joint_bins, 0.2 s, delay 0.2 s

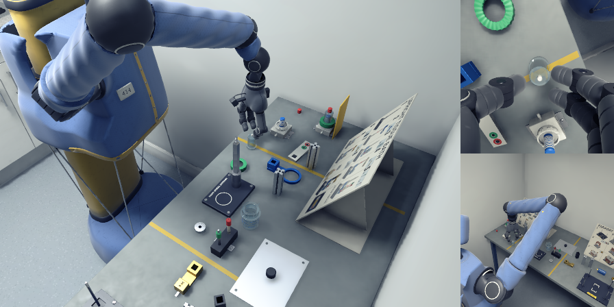R joints 133 15 -117 119 -58 30 52, 596 38 82, -1 0 -100, -77 64 0, 28, tips 0 -25 175, 15 26 176, -15 25 177. Torso joints 458. Base. Camera 956 -851 899, -32 64 -70, 90 44 -1

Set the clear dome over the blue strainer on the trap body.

125 127 127 129 129 124 129 60 128 128 128 128 128 128 128 128 128 128 128 128 128
